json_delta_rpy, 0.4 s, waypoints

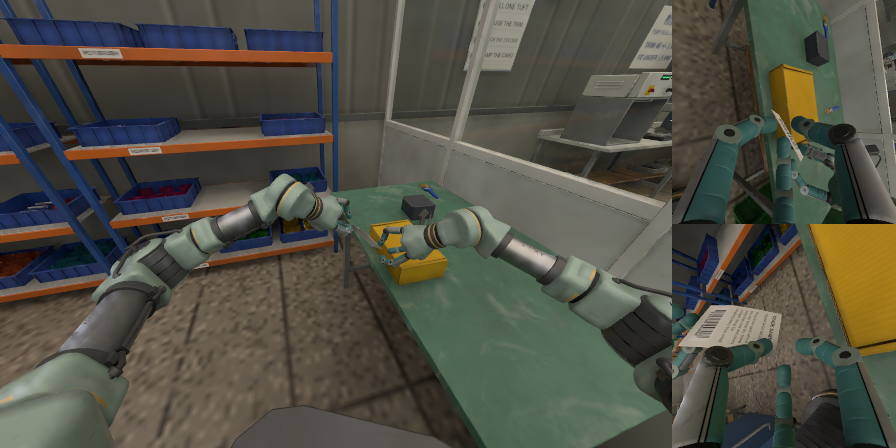R 637 -32 146, 39 63 -67, -35 -57 -74, 31, tips 0 -24 146, 20 12 147, -20 12 146. L 660 92 215, 67 -41 -61, 52 -32 79, 20, tips 0 18 147, 15 -9 146, -15 -9 147. Base. Camera 111 13 561, 83 16 -54, 19 -98 0

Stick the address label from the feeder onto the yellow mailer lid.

{"right": {"position": {"x": 1.7, "y": 2.9, "z": -1.1}, "rotation": {"roll": -0.2, "pitch": -0.1, "yaw": -0.2}, "thumb": {"thumb_x": 0.0, "thumb_y": -0.1, "thumb_z": 0.1}, "index": {"index_x": 0.4, "index_y": 0.0, "index_z": 0.6}, "middle": {"middle_x": 0.0, "middle_y": 0.0, "middle_z": 0.3}}, "left": {"position": {"x": 1.9, "y": 3.4, "z": -1.5}, "rotation": {"roll": -0.2, "pitch": 0.1, "yaw": 0.0}, "grip": 0.15, "thumb": {"thumb_x": 0.0, "thumb_y": 0.1, "thumb_z": 0.0}, "index": {"index_x": 0.4, "index_y": -0.1, "index_z": 0.1}, "middle": {"middle_x": 0.4, "middle_y": 0.1, "middle_z": -0.9}}, "base": {"forward": -4.0, "left": -9.1, "turn_left": 1.2}}
